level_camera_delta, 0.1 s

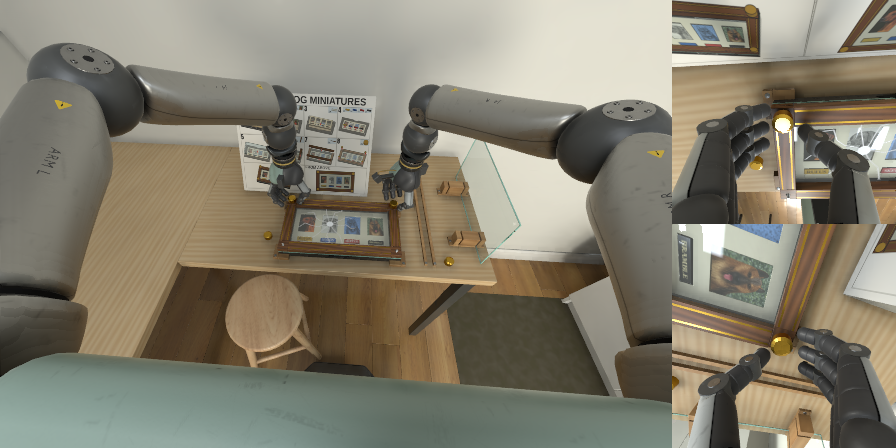R 186 586 502, -2 100 3, -31 -3 95, 32, tips 0 -25 145, 23 24 147, 0 24 146, -23 24 146. L -136 586 509, -3 100 0, 98 3 -20, 32, tips 0 25 145, 23 -24 146, 0 -25 147, -23 -24 146. Base. Head 4 54. Camera 645, 0 82 58, 100 0 0

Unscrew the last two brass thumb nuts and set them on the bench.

R500501495499554500501t500500500i500500500m500500500r500500500 L496501502500554500499t500500500i500500500m500500500r500500500 B500500500 E499500
